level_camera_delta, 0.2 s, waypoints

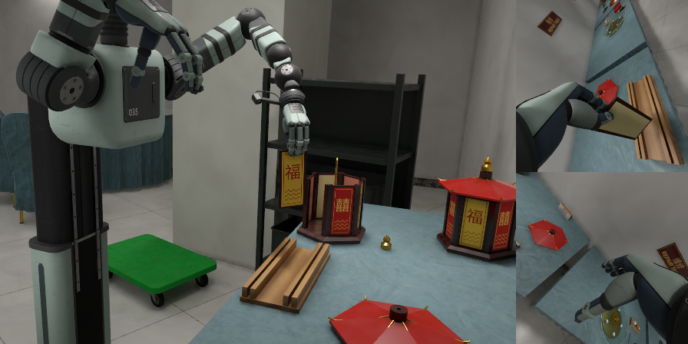R -127 28 647, 0 100 0, 93 0 -37, 81, tips 13 -10 103, 18 89 104, 3 90 105, -11 90 102. L 90 197 1100, 3 100 -4, -20 5 98, 0, tips 13 -33 104, 17 -46 106, 3 -45 105, -10 -43 102. Base. Camera 487, 1 22 97, 100 -4 0

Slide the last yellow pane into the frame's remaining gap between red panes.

R501500500500500500500 L527483557501539498500t501490496i500506498m500502499r500501499 B500500500
